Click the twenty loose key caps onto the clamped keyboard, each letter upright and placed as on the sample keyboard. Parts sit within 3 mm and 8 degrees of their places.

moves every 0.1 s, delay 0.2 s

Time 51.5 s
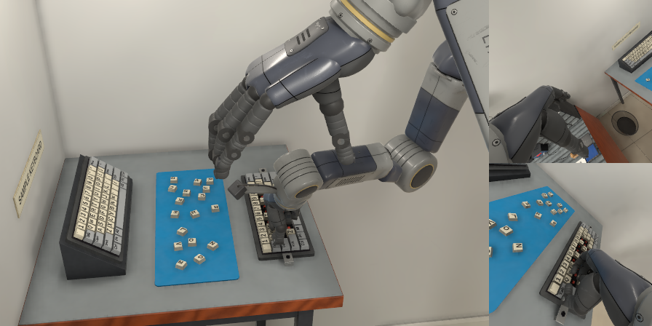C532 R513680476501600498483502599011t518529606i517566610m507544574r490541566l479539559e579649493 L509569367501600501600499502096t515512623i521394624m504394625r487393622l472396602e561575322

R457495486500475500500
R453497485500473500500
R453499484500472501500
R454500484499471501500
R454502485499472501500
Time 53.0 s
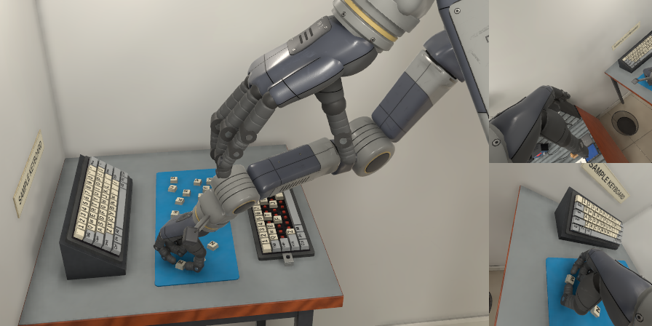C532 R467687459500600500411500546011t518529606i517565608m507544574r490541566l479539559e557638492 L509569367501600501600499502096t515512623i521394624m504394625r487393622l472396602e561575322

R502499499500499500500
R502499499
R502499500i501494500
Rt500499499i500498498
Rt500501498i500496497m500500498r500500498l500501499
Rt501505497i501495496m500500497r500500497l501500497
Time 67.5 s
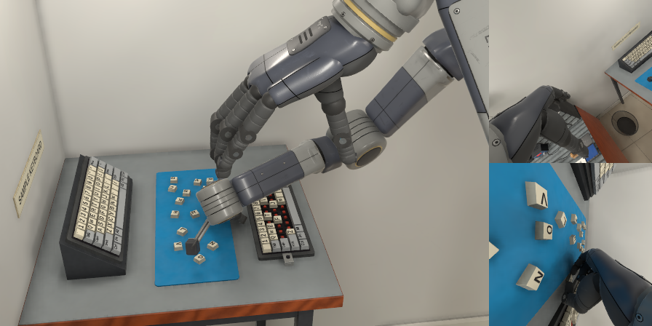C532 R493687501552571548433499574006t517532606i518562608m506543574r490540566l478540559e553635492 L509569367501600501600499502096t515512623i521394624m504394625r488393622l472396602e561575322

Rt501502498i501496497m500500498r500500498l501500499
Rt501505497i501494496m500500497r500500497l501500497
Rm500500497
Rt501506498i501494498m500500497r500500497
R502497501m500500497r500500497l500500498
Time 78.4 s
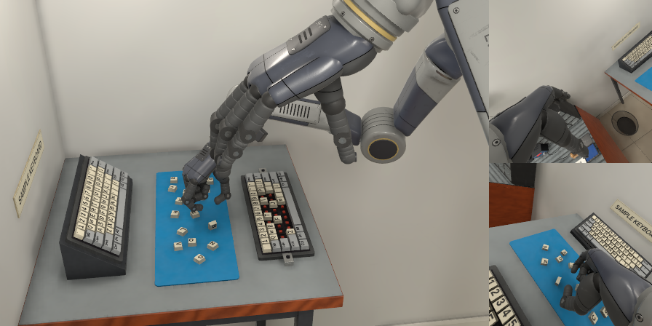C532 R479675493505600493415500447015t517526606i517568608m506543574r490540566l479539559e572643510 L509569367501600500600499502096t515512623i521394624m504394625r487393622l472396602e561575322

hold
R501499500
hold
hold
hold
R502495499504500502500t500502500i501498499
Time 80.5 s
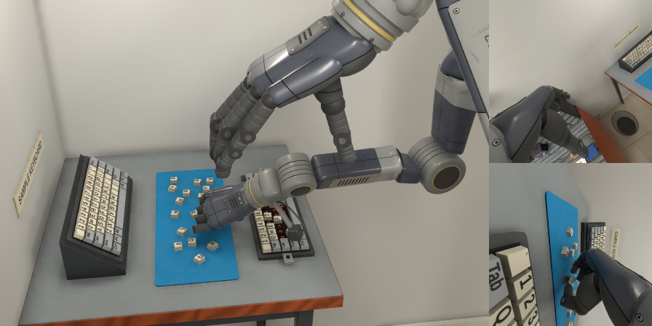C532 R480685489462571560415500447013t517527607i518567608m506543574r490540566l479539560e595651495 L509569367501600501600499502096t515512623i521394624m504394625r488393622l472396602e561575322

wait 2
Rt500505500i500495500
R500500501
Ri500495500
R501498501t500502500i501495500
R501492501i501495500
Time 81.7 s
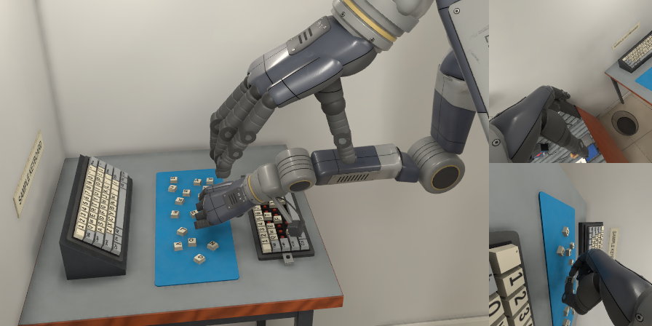C532 R480680490463573558415500447005t517531607i518559608m506543574r490540566l479539560e594651496 L509569367501600501600499502096t515512623i521394624m504394625r487393622l472396602e561575322

R500493502480500488500t500506498i501493497m500500497r500500497l501501497
R500496503477500486500m500500497r500500497
R500497503475500485500m500500497l500500498
R499498503473500484500m500500497r500500497l500500498
R499500502473500484500
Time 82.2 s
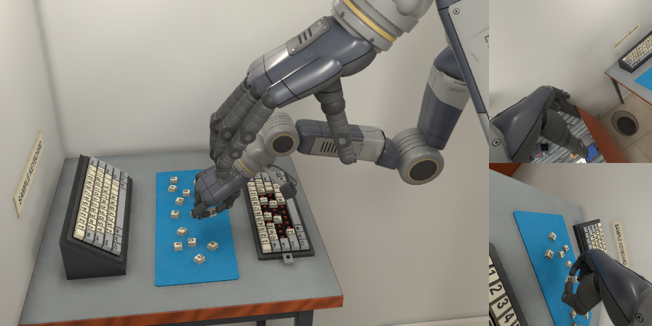C532 R480677489482594529416500447004t518532607i519560608m506544569r490540561l479540555e583648504 L509569367501600501600499502096t515512623i521394624m504394625r488393622l472396602e561575322

R500500502473500484500t500506497m500500497r500501497l500501498
R500501502474500484500
R499502502475500486500m500500497r500501498l500501498
R500504501479500488500
R501507501483500490500
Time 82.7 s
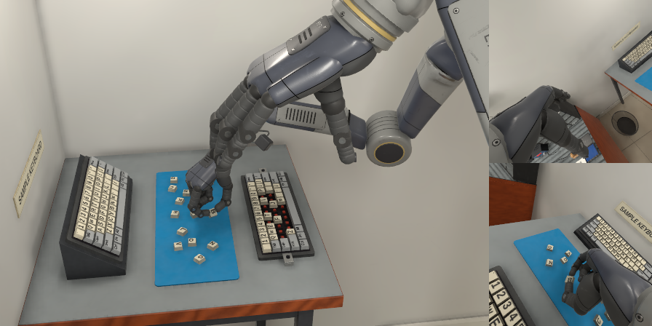C532 R481678489513597481416501446004t518532607i519560608m506544565r490541558l479541553e570641511 L509569367501600500600499502096t515512623i521394624m504394625r488393622l472396602e561575322

R501511501487500493500m500501499r499501499l500501499
R501513500492501495500
R502513500
R501510500499500500500
R501507500
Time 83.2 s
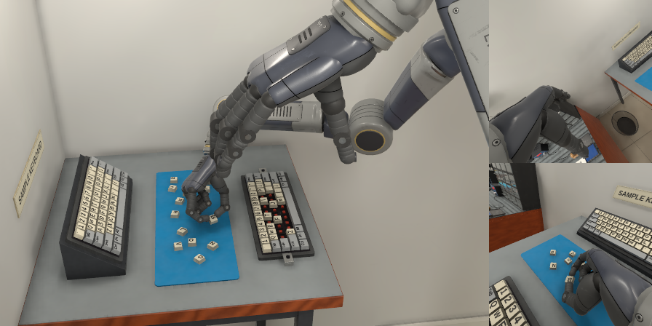C532 R481683488527587458415500447005t518532607i519560608m506544563r490542556l478542551e564638512 L509569367501600500600499502096t515512623i521394624m504394625r488393622l472396602e561575322

R501504500
hold
hold
hold
Rt500503498i500496498
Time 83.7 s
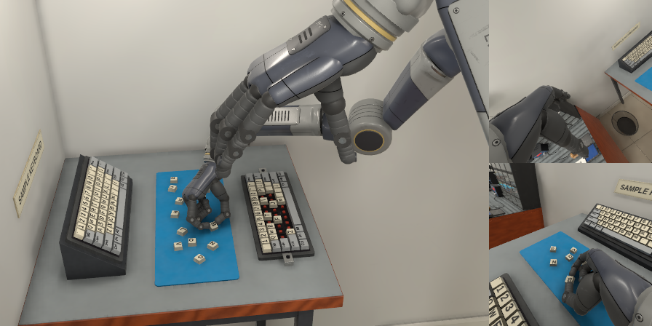C532 R481686488526586457415500447005t518532607i519560608m506545563r490542556l478542551e564638512 L509569367501600500600499502096t515512623i521394624m504394625r487393622l472396602e561575322

Rt500499500i500499500
Rt500498500i500502500
Rt500497500i500503500
Rt500496501i500505500
Rt500496500i499506500m500499503r500499502l500499501
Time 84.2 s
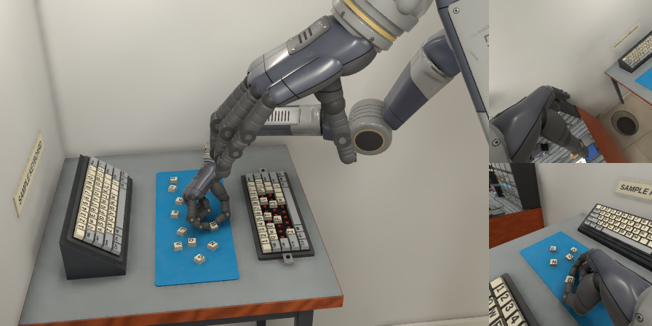C532 R481686488526587458415500447007t518531607i519560608m506545563r490542556l478542551e564638512 L509569367501600500600499502096t515512623i521394624m504394625r488393622l472396602e561575322

Rt500498500m500500506r500497503l501497503
Rm500500506r500499506l500499504
Rm500500506l500499503
Rm500500505r500500503l500501504
Rm500499504r500500502l501499504
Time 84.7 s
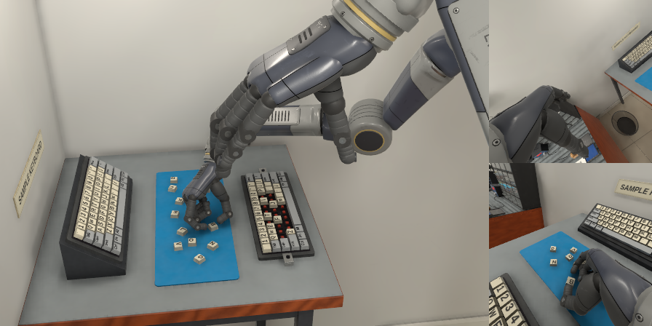C532 R481686488527587458415500447013t518527607i518567608m506544569r490540561l478540554e564638512 L509569367501600500600499502096t515512623i521394624m504394625r488393622l472396602e561575322

Rm500500503r500500502l501499504
R501495501r500500502
R501487501r500500502
R500484501502500501500r500500502
R500488501506500503500
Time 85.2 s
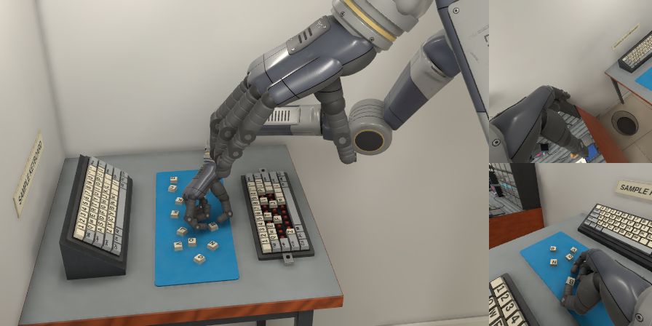C532 R481685488527587457416500447013t518527607i518567608m506544574r490540564l479539559e564638512 L509569367501600500600499502096t515512623i521394624m504394625r488393622l472396602e561575322

R500490503511500506500
R499489505516500510500
R498486505519500512500
R498486505520500512500
R497487505518500511500e509504501
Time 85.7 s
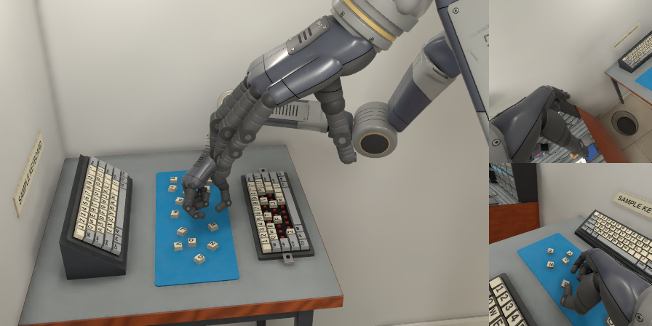C532 R480678491516596475415500447013t518527607i518567608m506544574r490540566l479539559e569641512 L509569367501600500600499502096t515512623i521394624m504394625r487393622l472396602e561575322

R498490504513500508500
R500494503508500505500
hold
hold
hold
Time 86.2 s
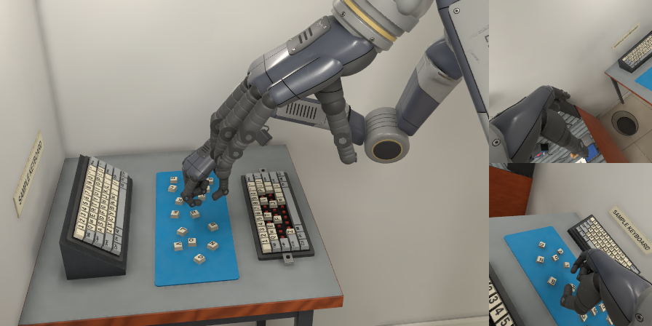C532 R478673493500600500415500447013t518527607i518567608m506544574r490540566l479539559e573643511 L509569367501600500600499502096t515512623i521394624m504394625r488393622l472396602e561575322

R501501500500504500500t500502499i500498499
R501502499500511500500t500504498i500495498m500500498r500500498l500500498
R503505498500522500500t500501499i500498499m500499500r501500500l501500500
R504507497500532500500t500503499i500497499m500500499r500500499l500500499
R504508497500537500500t500499501i500501501m500500501r500500501l500500501
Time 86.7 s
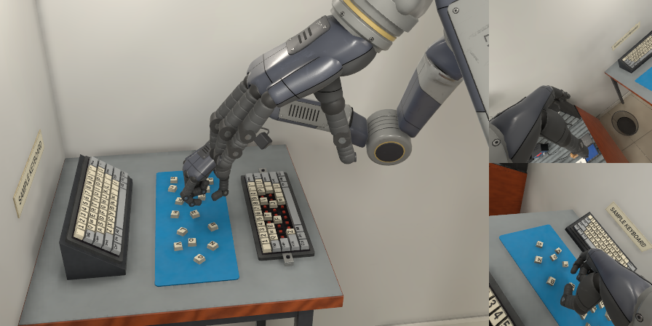C532 R478674493500600500409500457009t518530606i518564607m506544573r490540565l479539559e576645509 L509569367501600500600499502096t515512623i521394624m504394625r487393622l472396602e561575322

R503507496500538500500
R503504497500538500500
R503501498500538500500
R503500498501538500500
R503501497501538500500
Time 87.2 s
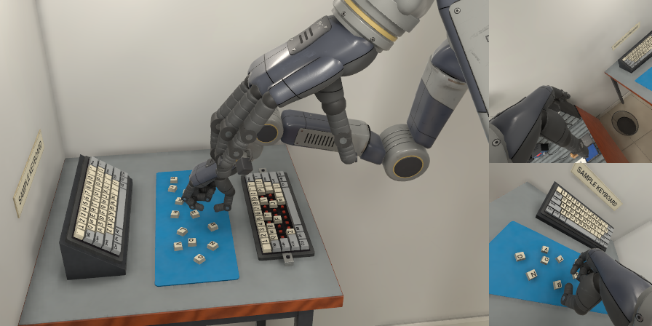C532 R480678491501600499403501525010t518529606i518565608m506543574r490540566l478539559e579648500 L509569367501600500600499502096t515512623i521394624m504394625r487393622l472396602e561575322

R503504497500538501500
R503508498500536501500
R502514499500527500500
R502518499500516500500
R502516500500507500500
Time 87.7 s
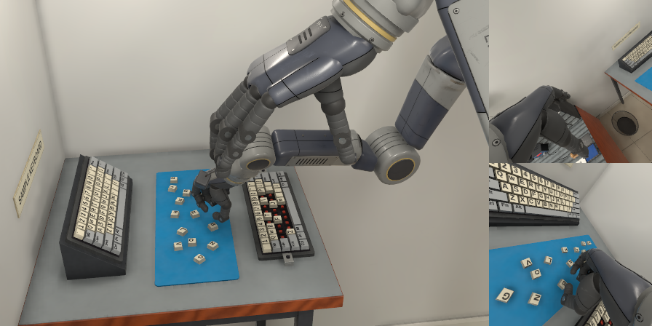C532 R481681490500600500441500581010t518529606i518565608m506543574r490540566l478539559e569645495 L509569367501600500600499502096t515512623i521394624m504394625r487393622l472396602e561575322

R501511501
R501506501
hold
hold
hold
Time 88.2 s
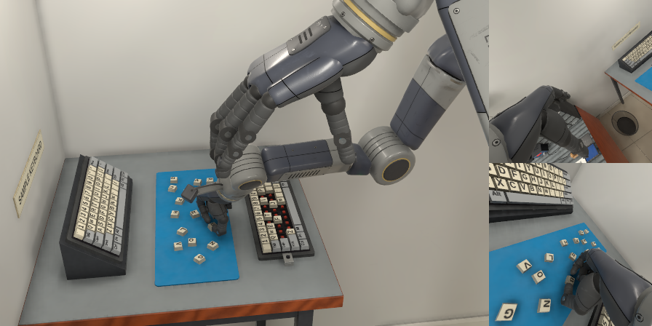C532 R481687489500600500449500586010t518529606i518565608m506544574r490540566l478539559e569645494 L509569367501600500600499502096t515512623i521394624m504394625r487393622l472396602e561575322

R502499500500498500500t500505500i500495500
R503499500500496500500
Ri501495500
R501499500t500502500i501495500
Rt500498499i500498499
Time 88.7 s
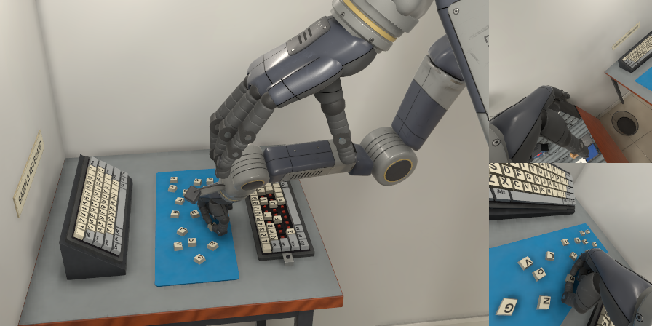C532 R482687489500600500446500584004t518533607i518561608m506543574r490540566l478539559e570645494 L509569367501600501600499502096t515512623i521394624m504394625r487393622l472396602e561575322

Rt500501498i500496498m500500499r500500499l501500499
Rt501504497i501495496m500500497r500500497l501500497
R501499501t501506497
R501495501t500507497i501493497m500500497r500500497
R502490501500499500500m500500497r500500497l501500498
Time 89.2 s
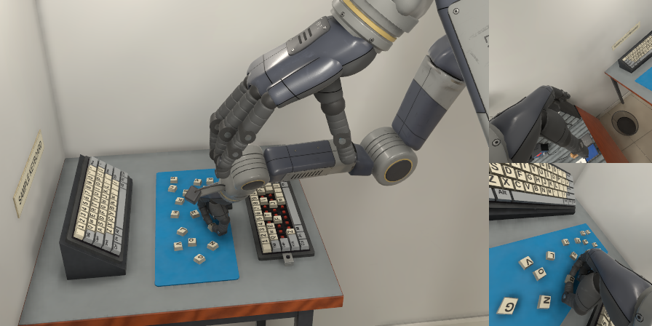C532 R481687489500600500446500584004t518532606i518560608m506544571r490540563l479539557e570645494 L509569367501600501600499502096t515512623i521394624m504394625r487393622l472396602e561575322

R503486501500495500500m500500497l501501498e502500506
R506486502499489500500t500506497m500500497r500500497l500500498
R512488504499479500500m500500497r500500497l500500498
R516490505500469500500
R519492506500464500500m500500497r500501498l500501498
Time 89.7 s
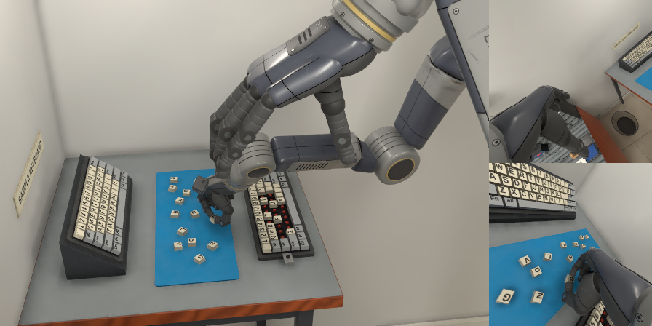C532 R484681490500600500432500573004t518532607i518560608m507544567r490540560l479539554e575647497 L509569367501600501600499502096t515512623i521394624m504394625r487393622l472396602e561575322

R519494506500463500500
R519496506500463500500
R518497506500463500500m500501498r499501499l500501499
R518498506500463500500
R519499505500462500500
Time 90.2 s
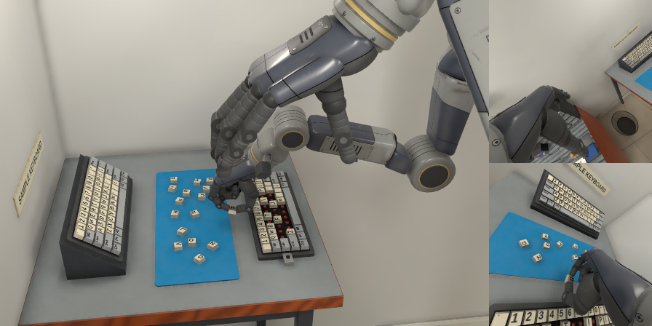C532 R494678493501600500401501513004t518532607i518560608m507544564r490541558l479541552e593651496 L509569367501600501600499502096t515512623i521394624m504394625r487393622l472396602e561575322

R519499505500462500500r500501499l500501499
R519500505500462500500
R519500506500462500500
R519500506500462500500
R518501505500462500500
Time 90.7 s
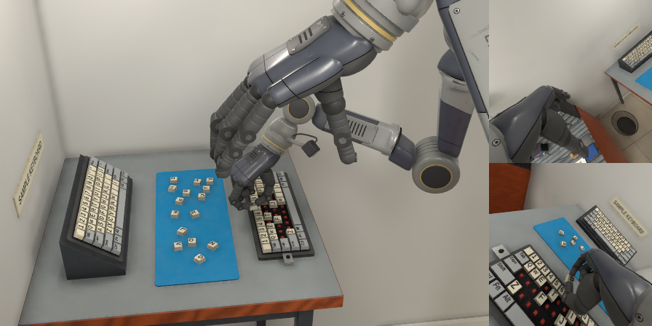C532 R504678496500600500416500445005t518532607i518560608m507545563r490542556l478542551e594651497 L509569367501600501600499502096t515512623i521394624m504394625r487393622l472396602e561575322

R518502505500463500500
R519502505500463500500
R519503505500462500500e486493521
R518504506500463499500
R517505506500466499500
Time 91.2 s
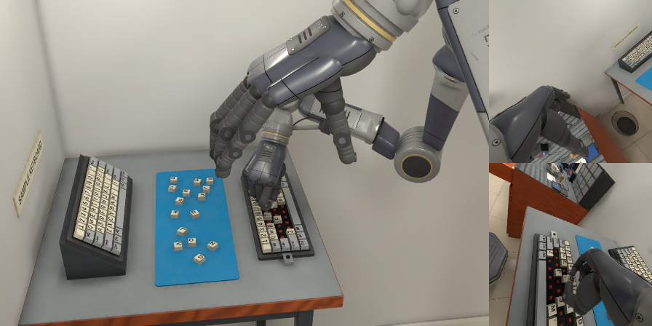C532 R513679498499600500472500404005t518532607i518560608m507545563r490542556l478542551e587649506 L509569367501600500600499502096t515512623i521394624m504394625r488393622l472396602e561575322

R513507504500475500500
R508508502500485500500
R505505501500493500500
hold
hold
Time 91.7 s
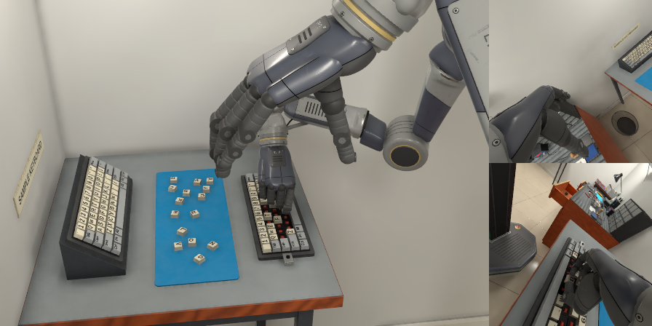C532 R519682500500600500513500401005t518532607i518560608m507545563r490542556l478542551e584647510 L509569367501600500600499502096t515512623i521394624m504394625r488393622l472396602e561575322

R500500500500500500500
hold
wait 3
R502500501
R502501501
R502502500
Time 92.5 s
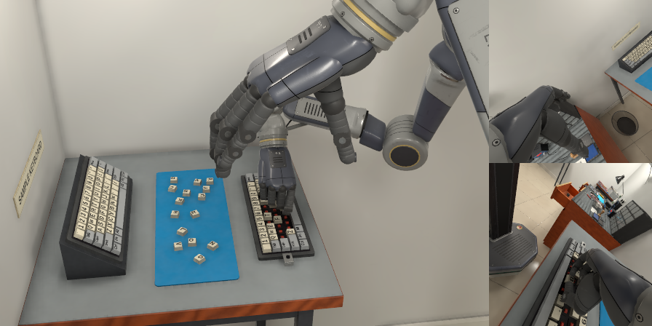C532 R519682500500600500513500401005t518532607i518560608m507545563r490542556l478542551e584647510 L509569367501600500600499502096t515512623i521394624m504394625r488393622l472396602e561575322

R501502500
Rt500503499i500497499r500501499
Rt500498503i500500503m500499512r500498510l501497509
Rt500501503i500498503
Rt500502502
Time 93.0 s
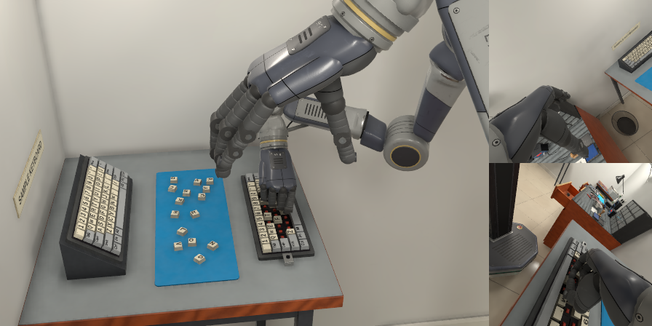C532 R519683500500600500513500401000t518539604i519552605m507545563r490542556l478542551e584647510 L509569367501600500600499502096t515512623i521394624m504394625r488393622l472396602e561575322

Rt499499501i499503500m500500502r500500502l500500502
Rt499491500i498513500m500500501
hold
Rt500492500i499509500
hold
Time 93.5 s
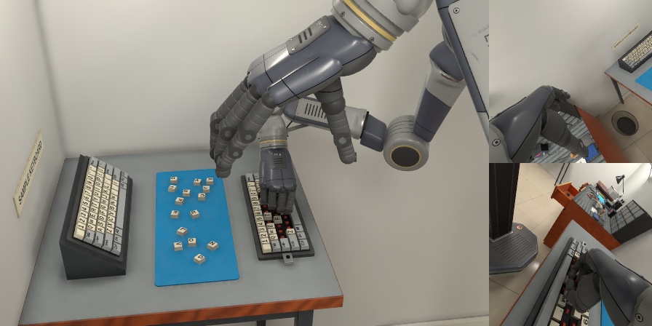C532 R519683500500600500513500401002t517534606i518559608m507543574r490540566l479539559e584647510 L509569367501600500600499502096t515512623i521394624m504394625r487393622l472396602e561575322

hold
hold
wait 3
R501496502502500500500
R500493504503500501500
R497496510505500501500
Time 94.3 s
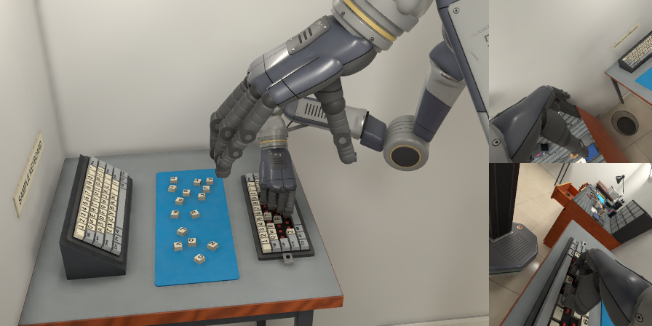C532 R519683500500600500513500401010t517529606i518565608m507543575r490540566l479539559e584647510 L509569367501600500600499502096t515512623i521394624m504394625r488393622l472396602e561575322

R496501515506500500500
R497504511
R500506504
R501507501
R501508500
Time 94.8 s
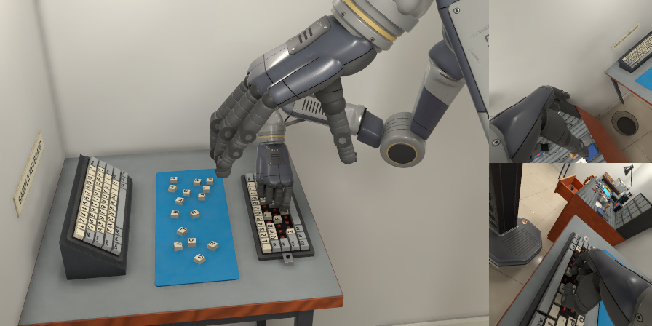C532 R517683505499600508513508401010t517529606i518565608m507543575r490540566l479539559e582646512 L509569367501600500600499502096t515512623i521394624m504394625r488393622l472396602e561575322

R501507501
R502504502i499502502
R502497502499500500500i499502503
R500489502497501500500i499503503
R495485501495504500500i500501502
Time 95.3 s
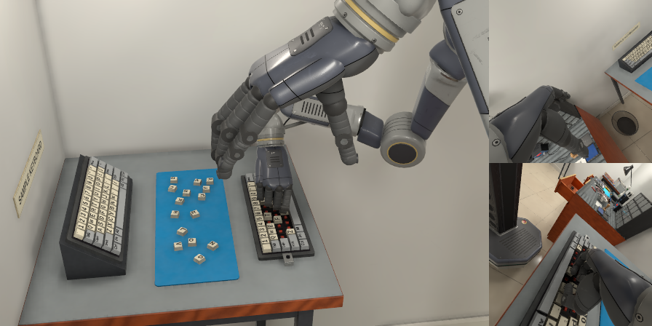C532 R517684505499600507513507401010t517529606i518564606m507543575r490540566l479539559e582646512 L509569366501600501600499502096t515512623i521394624m504394625r487393622l472396602e561575322

R488487500495510500500i500500499
R474491498497520500500i500499499
R461494496499529501500
R455497495500534501500
R454499496500535500500
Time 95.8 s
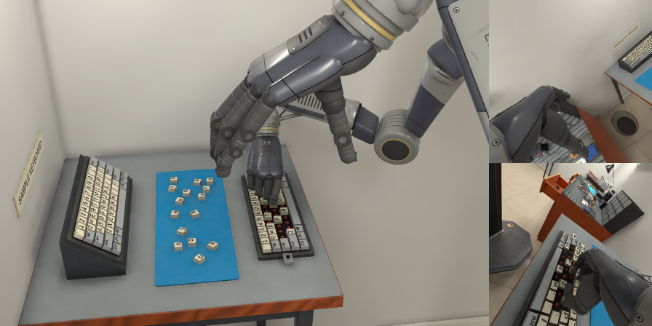C532 R508678505500600500490500400011t517529606i517565608m507543575r490540566l479539559e578644513 L509569367501600500600499502096t515512623i521394624m504394625r488393622l472396602e561575322

R454499496500535501500
R454500495500536501500
R454504496500535501500
R457507496501533501500
R468514497501525501500
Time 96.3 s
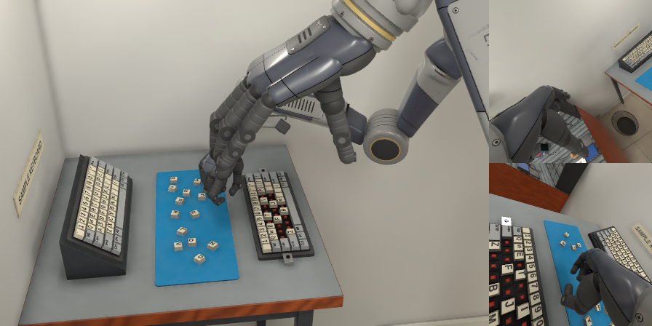C532 R483678502501600500431500427011t517529607i517565608m507543575r490540566l479539559e571642510 L509569367501600500600499502096t515512623i521394624m504394625r488393622l472396602e561575322

R481519498500515501500
R492517500500507501500
R499512500
R502506500
hold
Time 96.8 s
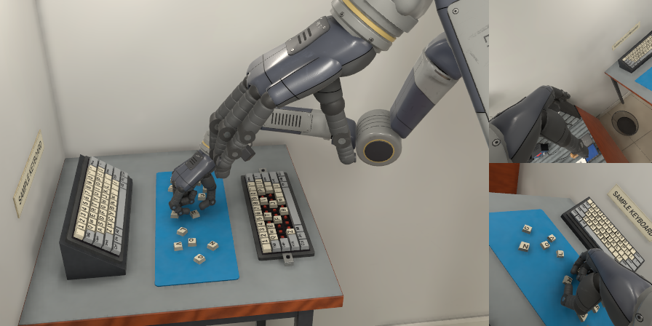C532 R470686500501600500412500453011t517529607i517565608m507543575r490540566l479539559e568642507 L509569367501600500600499502096t515512623i521394624m504394625r487393622l472396602e561575322

hold
R502501500t500504500i500496500
R504501500500501500500t500505500i501495500
Ri501495500
Ri501495500
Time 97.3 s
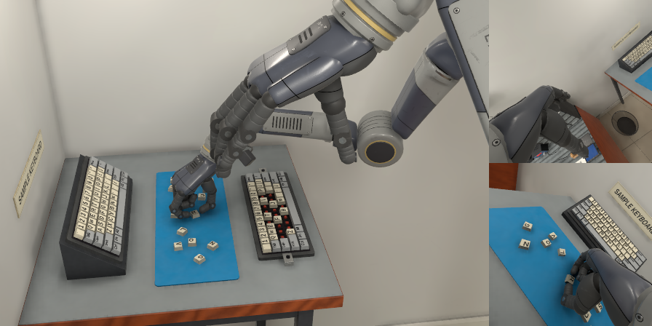C532 R471687500500600500412500453008t517530607i518564608m507543575r490540566l479539559e569642507 L509569367501600500600499502096t515512623i521394624m504394625r487393622l472396602e561575322

Rt500499500i500499500
Rt500499498i500498498m500500499
R501500500t500502497i500496497m500500497r500501498l500500498
R501499500t501505497i501495497r500500497l501500497
R501495500m500500497r500500497
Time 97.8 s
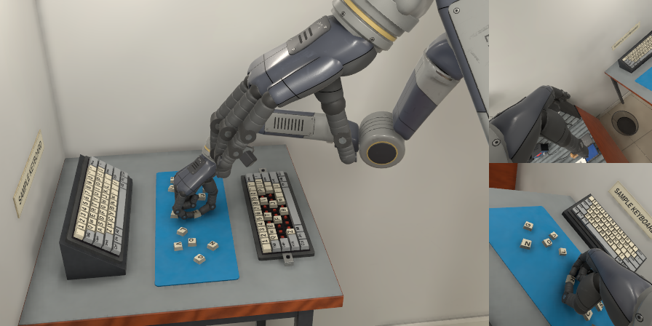C532 R471688500500600500411500454005t517531606i518560607m507543574r490540566l479539559e569643507 L509569367501600500600499502096t515512623i521394624m504394625r487393622l472396602e561575322

R502489500500499501500t500506498i501494498m500500497r500500497l501501497
R506482499500495501500m500500497r500500497
R513479497500490500500i501493497m500500497l500500498
R523483495500480500500m500500497r500500497l500500498
R534489492500471500500
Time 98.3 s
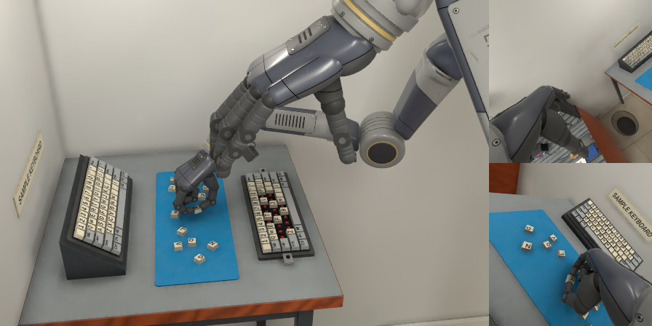C532 R473682500500600500414500449004t518532606i518560608m507543569r490540561l479540555e570643507 L509569367501600500600499502096t515512623i521394624m504394625r487393622l472396602e561575322

R539494490500466500500m500500497r500501497l500501498
R541498490500464499500e506500509
R541500490500464499500m500500497l500501498
R540501491500465499500
R540503490499465499500m500501498r499501499l500501499
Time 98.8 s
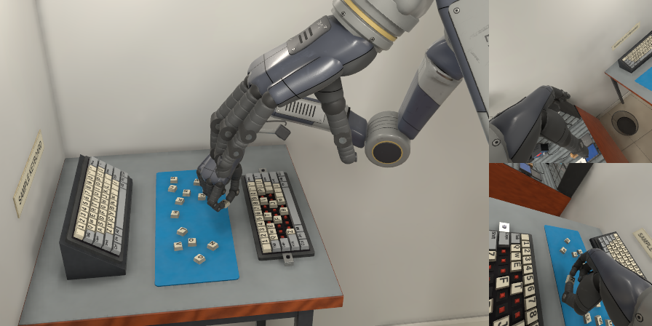C532 R492678495499600501455500411004t518532607i518560608m507543565r490541557l479541552e574644510 L509569367501600501600499502096t515512623i521394624m504394625r487393622l472396602e561575322

R538505490499466499500
R528509493500475499500
R517512496500485499500m500501500r500502499
R509509499
R503503500500498500500
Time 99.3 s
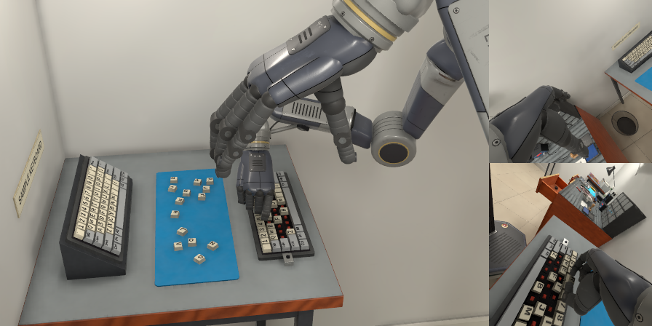C532 R509681491499600500509500400005t518532607i518560608m507544563r490542556l478542551e577645511 L509569367501600500600499502096t515512623i521394624m504394625r488393622l472396602e561575322

hold
hold
hold
R502500501
R504501502
R503502502500499500500
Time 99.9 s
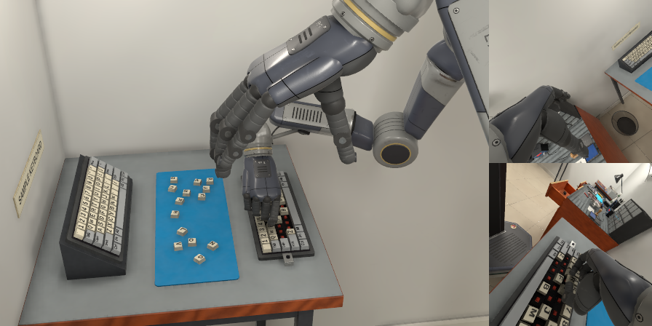C532 R511683491500600500513500401005t518532607i518560608m507545563r490543556l478542551e577645510 L509569367501600500600499502096t515512623i521394624m504394625r488393622l472396602e561575322

R502502501
R501501500
hold
hold
Rt500504498i501495498
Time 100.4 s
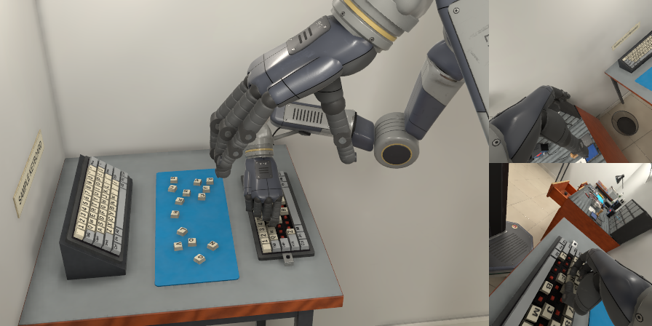C532 R511683491500600500514500401005t518532607i518560608m507545563r490543556l478542551e578645510 L509569367501600500600499502096t515512623i521394624m504394625r487393622l472396602e561575322

Rt500501499i500498499
Rt500499500i500501500
Rt500497500i500502500
Rt500496501i500504500
Rt500496500
Rt500499500i499503500m500499505r500498504l501498502
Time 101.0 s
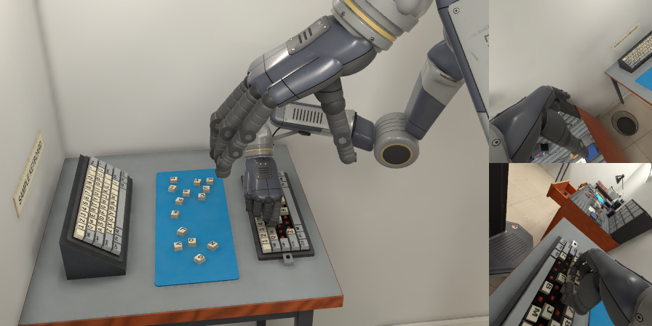C532 R511683491500600500514500401009t518530607i518562608m507545563r490543556l478542551e578645510 L509569367501600500600499502096t515512623i521394624m504394625r487393622l472396602e561575322

Rm500499506r500499503l501497503
Rm500500506r500498507l500498505
R500496501501500500500m499500506r500500504
R499494504503501500500m499499505r500499503l500500502
R496496510505500501500r500500502l501500502
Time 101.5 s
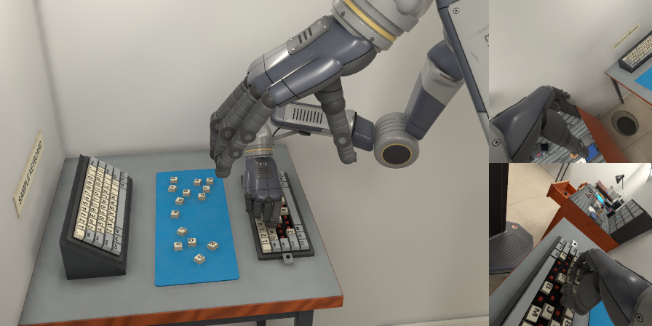C532 R511683491500600501514501401011t518529607i517565608m507544570r490541562l478539556e578645510 L509569367501600500600499502096t515512623i521394624m504394625r487393622l472396602e561575322

R494500514506500501500m500500502r500500502
R496504511r500500502
R500507504r500500502l500500502
R501507501
R502508500r500499501
